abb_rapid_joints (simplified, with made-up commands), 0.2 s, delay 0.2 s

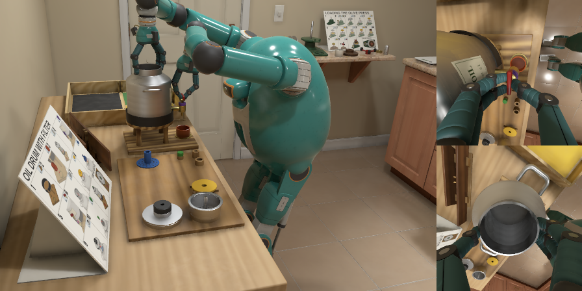R joints 119 34 -69 70 107 -106 -149, 482 -5 291, 1 -1 -100, -83 -56 0, 87, tips 0 -54 145, 12 50 146, -12 50 146. L joints 110 39 -67 116 -84 95 -80, 358 -4 186, 20 0 -98, -98 2 -20, 3, tips 0 10 145, 12 -10 146, -12 -9 146. Torso joints 473. Base. Camera 674 1483 683, -27 -87 -42, -96 28 4
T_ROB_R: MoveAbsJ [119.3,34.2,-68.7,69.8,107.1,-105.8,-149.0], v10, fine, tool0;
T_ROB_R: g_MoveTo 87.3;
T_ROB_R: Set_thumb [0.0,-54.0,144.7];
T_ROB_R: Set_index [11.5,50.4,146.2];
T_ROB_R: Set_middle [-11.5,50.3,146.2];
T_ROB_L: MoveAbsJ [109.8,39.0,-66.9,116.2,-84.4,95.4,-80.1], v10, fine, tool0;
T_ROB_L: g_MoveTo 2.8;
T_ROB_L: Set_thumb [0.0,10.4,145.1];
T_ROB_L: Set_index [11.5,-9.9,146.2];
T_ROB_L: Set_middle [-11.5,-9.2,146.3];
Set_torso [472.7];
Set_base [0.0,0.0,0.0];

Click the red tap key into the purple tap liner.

T_ROB_R: MoveAbsJ [118.7,34.4,-68.9,71.3,106.9,-105.1,-148.5], v30, fine, tool0;
T_ROB_R: g_MoveTo 72.4;
T_ROB_R: Set_thumb [0.0,-2.9,132.4];
T_ROB_R: Set_index [11.5,10.1,139.6];
T_ROB_R: Set_middle [-11.5,10.1,139.6];
T_ROB_L: MoveAbsJ [110.0,38.9,-66.8,116.1,-84.4,95.6,-79.9], v10, fine, tool0;
T_ROB_L: g_MoveTo 0.0;
T_ROB_L: Set_thumb [0.0,-3.7,138.3];
T_ROB_L: Set_index [11.5,0.9,141.8];
T_ROB_L: Set_middle [-11.5,1.5,141.2];
